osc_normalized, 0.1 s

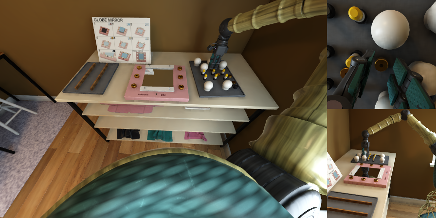R 722 -612 55, 0 0 -100, 91 -42 0, 34. Base. Head -19 52. Camera 121 -26 521, 58 -20 -79, -33 -95 0

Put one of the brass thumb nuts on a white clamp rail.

[0.002, 0.003, -0.048, 0.000, 0.000, 0.000, 0.39, 0.000, 0.000, 0.000, 0.000, 0.000]
